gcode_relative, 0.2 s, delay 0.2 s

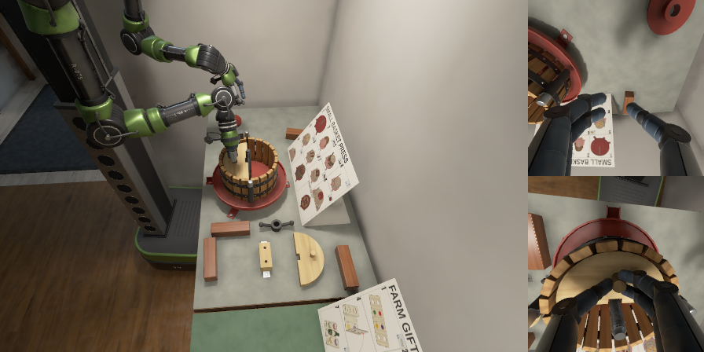R 388 -134 197, 1 13 -99, -26 96 12, 6, tips 0 -11 144, 12 12 146, -12 12 146. L 394 166 242, 41 -7 -91, 18 98 0, 27, tips 0 23 145, 12 -22 146, -12 -22 146. Base. Camera 520 -830 950, -2 63 -78, 100 4 1

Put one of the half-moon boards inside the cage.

T1 G91 G1 X0.0 Y0.4 Z-24.2 A0.0 B0.0 C0.0 S0.0
